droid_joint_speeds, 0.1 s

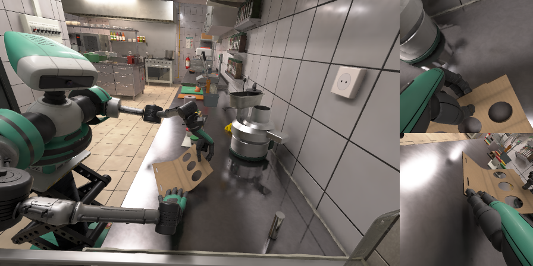R joints -67 137 60 72 157 -62 -100, 577 -160 790, 4 20 -98, -18 96 19, 30, tips 56 104 74, 27 143 97, 4 154 101, -18 145 97, -40 123 85. L joints 91 18 -58 76 49 -97 76, 654 55 911, -13 -29 -95, -86 -44 25, 14, tips 15 -39 125, 23 -71 126, 6 -66 126, -10 -40 66, -21 -39 60. Torso joints 148. Base. Camera 693 -606 1345, -7 90 -43, 99 11 7

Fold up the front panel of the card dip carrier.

[0.00, 0.00, 0.00, 0.00, 0.00, 0.00, 0.00, 0.84, 0.000, 0.000, 0.000, 0.000, 0.000, 0.000, 0.000, 0.000, 0.000, 0.000, 0.000, 0.000, 0.000, 0.000, 0.000, 0.00, 0.00, 0.00, 0.00, 0.00, 0.00, 0.00, 0.89, 0.000, 0.000, 0.000, 0.000, 0.011, 0.000, 0.000, 0.000, 0.000, 0.000, 0.000, 0.000, 0.000, 0.000, 0.000, 0.000, 0.000, 0.000, 0.00]
